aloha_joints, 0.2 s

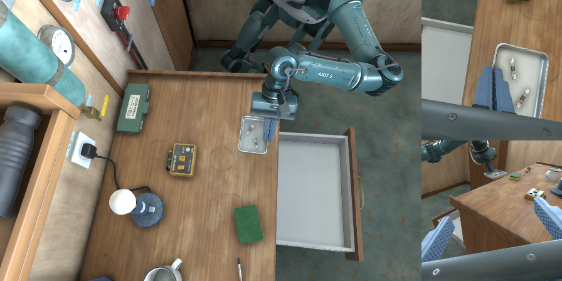R joints 42 22 -3 113 -80 83 -42, 435 -92 1052, 12 98 -14, 96 -7 28, 110. L joints 79 68 -56 107 60 -104 -112, 494 435 962, 41 36 -84, 66 -75 1, 2. Torso joints 255. Camera 728 597 1676, -14 -33 -93, -78 62 -11
[1.374, 1.195, -0.977, 1.860, 1.041, -1.811, -1.951, 0.02, 0.729, 0.389, -0.047, 1.969, -1.395, 1.456, -0.739, 1.00, 0.255]

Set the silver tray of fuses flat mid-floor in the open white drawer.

[1.315, 1.378, -0.947, 1.918, 1.104, -1.720, -2.009, 0.00, 0.728, 0.390, -0.047, 1.970, -1.395, 1.456, -0.739, 1.00, 0.255]
